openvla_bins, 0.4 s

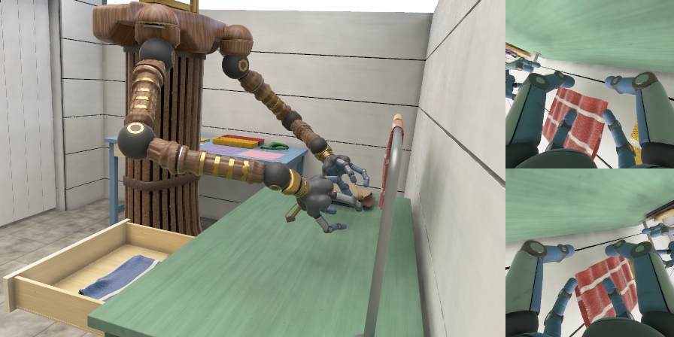R 291 130 1266, 79 38 48, 23 -91 35, 85, tips 0 -52 179, 52 0 179, 0 52 179, -52 0 179. L 385 77 1536, 35 62 -70, 17 70 70, 85, tips 0 52 179, 52 0 179, 0 -52 179, -52 0 179. Base. Camera 1343, 7 -97 -22

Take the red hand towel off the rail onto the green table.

138 129 129 130 129 122 111 128 128 128 128 128 128 128 128 128 128 128 128 140 130 129 121 124 126 111 128 128 128 128 128 128 128 128 128 128 128 128 128 128 128
